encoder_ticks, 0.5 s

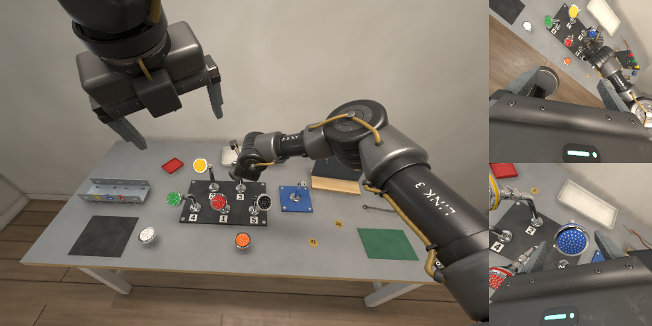R joints 91 -6 -124 73 -42 -32 124, 682 40 272, 69 13 -71, 55 -73 40, 87. L joints 157 19 -101 127 -66 36 -130, 378 112 670, 38 0 -93, 44 -88 18, 110. Torso joints 938. Base. Head 3 45. Camera 133 4 837, 71 3 -70, 5 -100 0
3082,1975,637,2880,1569,1680,3454,87,3836,2268,903,3496,1295,2461,573,110,938,0,0,2048,2079,2555

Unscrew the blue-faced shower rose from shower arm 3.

3030,1963,647,2776,1611,1704,3369,47,3836,2269,904,3497,1295,2460,574,110,938,0,0,2048,2079,2555
